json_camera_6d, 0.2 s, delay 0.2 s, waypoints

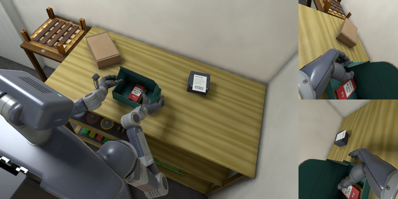R 16 -24 1106, -6 -67 74, 90 29 33, 96, tips 15 -12 123, 21 105 124, 4 106 125, -12 107 122, -28 104 102. L -167 -110 1145, 78 -28 56, 62 42 -66, 28, tips 15 -25 124, 21 -68 125, 4 -69 125, -12 -69 121, -28 -71 109. Base. Camera 1053, 7 -53 -85
{"right": {"position": [0.016, -0.024, 1.106], "rotation": [0.435, -0.685, -0.584, 0.899, 0.290, 0.329], "gripper": 0.096, "thumb": [0.015, -0.012, 0.123], "index": [0.021, 0.105, 0.124], "middle": [0.004, 0.106, 0.125], "ring": [-0.012, 0.107, 0.122], "little": [-0.028, 0.104, 0.102]}, "left": {"position": [-0.167, -0.110, 1.145], "rotation": [0.054, -0.863, -0.502, 0.624, 0.422, -0.658], "gripper": 0.028, "thumb": [0.015, -0.025, 0.124], "index": [0.021, -0.068, 0.125], "middle": [0.004, -0.069, 0.125], "ring": [-0.012, -0.069, 0.121], "little": [-0.028, -0.071, 0.109]}, "base": [0.000, 0.000, 0.000]}

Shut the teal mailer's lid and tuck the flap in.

{"right": {"position": [0.016, -0.022, 1.102], "rotation": [0.437, -0.686, -0.581, 0.898, 0.293, 0.329], "gripper": 0.096, "thumb": [0.015, -0.012, 0.123], "index": [0.021, 0.106, 0.124], "middle": [0.004, 0.107, 0.125], "ring": [-0.013, 0.107, 0.122], "little": [-0.028, 0.104, 0.103]}, "left": {"position": [-0.167, -0.110, 1.144], "rotation": [0.055, -0.864, -0.500, 0.626, 0.420, -0.658], "gripper": 0.028, "thumb": [0.014, -0.026, 0.124], "index": [0.021, -0.070, 0.125], "middle": [0.005, -0.069, 0.125], "ring": [-0.012, -0.069, 0.121], "little": [-0.028, -0.070, 0.109]}, "base": [0.000, 0.000, -0.001]}
